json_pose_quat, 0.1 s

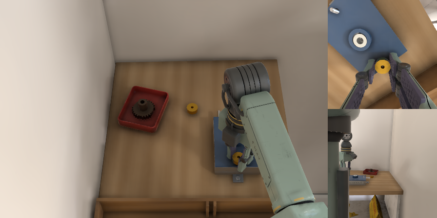R 600 -92 59, 0 0 -100, -77 64 0, 25. Camera 691 514 992, 7 -62 -78, -100 -3 -6
{"arm": {"position": [0.600, -0.092, 0.059], "rotation": [0.000, -0.424, 0.906, -0.001], "gripper": 0.025}}

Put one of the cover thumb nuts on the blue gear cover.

{"arm": {"position": [0.599, -0.091, 0.058], "rotation": [0.000, -0.175, 0.985, -0.001], "gripper": 0.001}}
